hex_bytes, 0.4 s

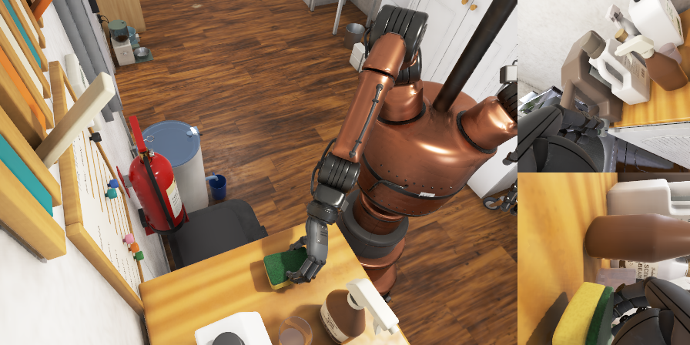R 102 697 277, -59 78 -19, 20 -9 -98, 47, tips 13 8 105, 18 69 105, 3 67 106, -11 61 102. L 419 439 318, 0 100 0, 38 0 93, 81, tips 13 10 103, 18 -89 104, 3 -89 105, -11 -90 102. Camera 739, 3 80 60, 100 -4 0

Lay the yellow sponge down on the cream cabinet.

9FF80D77D7FF8007FF9928008008008008008008008008008008008007FE8008008008007FF000800800800800800800800800800800800800
